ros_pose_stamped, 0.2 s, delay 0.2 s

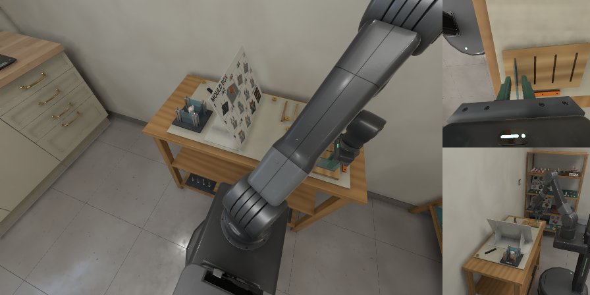R 404 -259 78, 0 0 -100, 100 0 0, 22. Base. Camera -102 24 728, 53 20 -82, 35 -94 0
pose: {position: {x: 0.4043, y: -0.2585, z: 0.0779}, orientation: {x: -0.706, y: -0.708, z: 0.000, w: 0.001}}
gripper: {position: 0.0219}
base: {forward: 0.0000, left: 0.0000, turn_left: 0.000}

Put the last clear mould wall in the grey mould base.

pose: {position: {x: 0.4042, y: -0.2588, z: 0.0779}, orientation: {x: -0.706, y: -0.708, z: 0.000, w: 0.001}}
gripper: {position: 0.0000}
